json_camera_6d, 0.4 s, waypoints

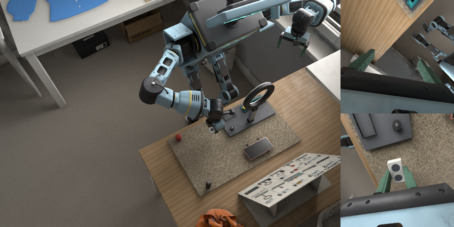R 230 78 1598, 10 49 87, 45 76 -47, 31. L 615 -326 1580, 5 51 86, -85 -42 31, 110. Base. Camera 2267, -5 -51 -86
{"right": {"position": [0.230, 0.078, 1.598], "rotation": [0.889, -0.436, 0.143, 0.448, 0.758, -0.475], "gripper": 0.031}, "left": {"position": [0.615, -0.326, 1.580], "rotation": [-0.520, 0.748, -0.412, -0.853, -0.424, 0.306], "gripper": 0.110}, "base": [0.000, 0.000, 0.000]}

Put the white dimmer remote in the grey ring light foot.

{"right": {"position": [0.264, 0.000, 1.637], "rotation": [0.885, -0.433, 0.173, 0.461, 0.753, -0.469], "gripper": 0.000}, "left": {"position": [0.616, -0.326, 1.580], "rotation": [-0.520, 0.749, -0.412, -0.853, -0.423, 0.306], "gripper": 0.110}, "base": [0.000, 0.000, 0.000]}
